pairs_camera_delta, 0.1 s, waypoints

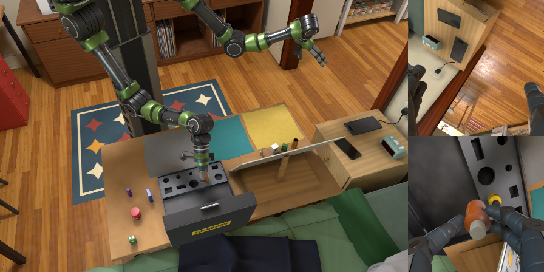R -3 153 1235, 4 63 77, -2 -77 63, 25, tips 0 -22 145, 12 20 146, -12 21 147. L 541 -386 1546, 51 58 64, -53 -37 76, 126, tips 0 75 145, 12 -74 147, -12 -74 147. Base. Camera 1198, -4 -63 -77

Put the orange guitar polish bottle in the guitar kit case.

R: position x=+51 y=-31 z=+35 rotation rx=-0.4 ry=-2.8 rz=-3.8 grip=-15 thumb thumb_x=+0 thumb_y=+8 thumb_z=-2 index index_x=+0 index_y=-7 index_z=-2 middle middle_x=+0 middle_y=-7 middle_z=-2 | L: position x=+0 y=+0 z=+0 rotation rx=+0.0 ry=+0.1 rz=+0.0
